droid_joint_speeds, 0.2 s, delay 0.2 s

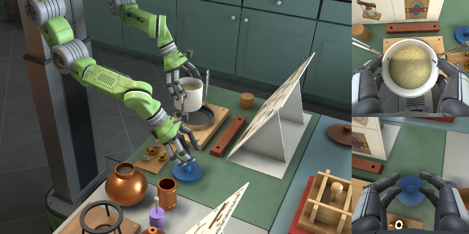R joints 10 -13 35 68 37 -64 76, 597 -220 879, 62 17 -77, 26 -97 0, 38, tips 18 -27 146, 18 27 146, -18 27 147, -18 -27 147. L joints -31 -47 66 77 8 -81 141, 451 47 939, 53 -3 -85, -8 -100 -1, 92, tips 19 54 147, 18 -54 147, -18 -55 147, -18 54 147. Torso joints 827. Base. Camera 1012 -1087 1676, -39 73 -56, 88 48 1

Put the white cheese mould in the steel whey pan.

[0.00, -0.01, 0.01, 0.01, 0.00, 0.00, 0.00, 0.70, 0.000, 0.000, 0.000, 0.000, 0.000, 0.000, 0.000, 0.000, 0.000, 0.000, 0.000, 0.000, 0.07, 0.21, -0.04, -0.18, 0.07, 0.01, -0.12, 0.39, 0.000, 0.000, 0.000, 0.000, 0.000, 0.000, 0.000, 0.000, 0.000, 0.000, 0.000, 0.000, 0.000, 0.000, 0.000, 0.00]
